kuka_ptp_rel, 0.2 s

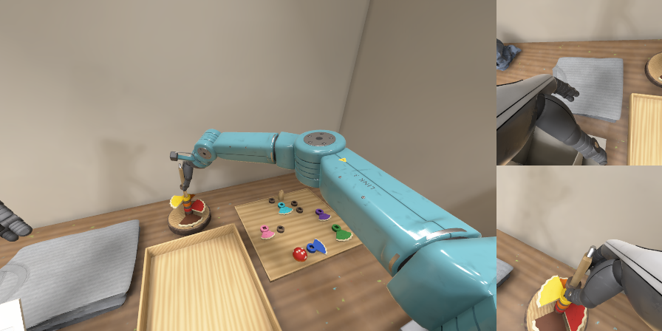R joints 107 29 -103 61 80 -43 61, 745 -187 167, 11 36 -93, 97 -24 2, 13, tips 15 27 124, 16 65 126, 7 44 66. L joints 95 20 -47 76 64 -115 76, 586 131 284, -31 -40 -86, -79 -40 47, 96, tips 15 12 123, 21 -106 124, 4 -106 125. Torso joints 229. Base. Head -36 28. Camera 176 -53 530, 72 -51 -47, -58 -81 0

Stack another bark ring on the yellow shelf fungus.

R: PTP_REL {A1 -1.89, A2 -0.44, A3 -1.22, A4 -0.74, A5 -0.97, A6 2.54, A7 0.90}
R: GRIP(0.0)
R: SET_thumb({thumb_x 0.7, thumb_y -1.6, thumb_z 0.0})
R: SET_index({index_x -0.5, index_y 1.6, index_z 0.4})
R: SET_middle({middle_x 0.0, middle_y 0.0, middle_z 1.4})
L: PTP_REL {A1 0.09, A2 -0.05, A3 0.00, A4 -0.11, A5 0.00, A6 -0.02, A7 -0.04}
